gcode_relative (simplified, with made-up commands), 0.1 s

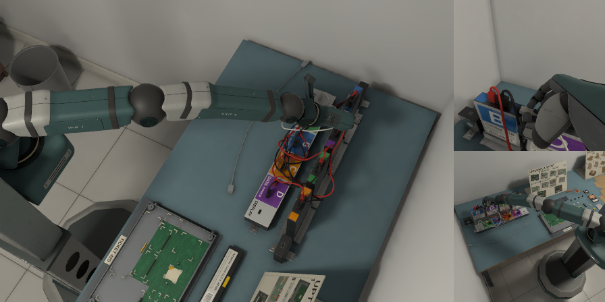R 578 -674 145, 59 -3 -81, -5 -100 0, 1, tips 18 34 106, 18 57 108, 6 44 67. Base. Camera -191 -792 1431, 37 26 -89, 45 -89 -7

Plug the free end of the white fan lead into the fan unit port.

G91 G1 X-0.4 Y0.0 Z-1.6 A0.0 B0.0 C0.0 S0.0
M100 (thumb) 0.0 -1.0 0.0
M100 (middle) 0.0 0.0 1.0
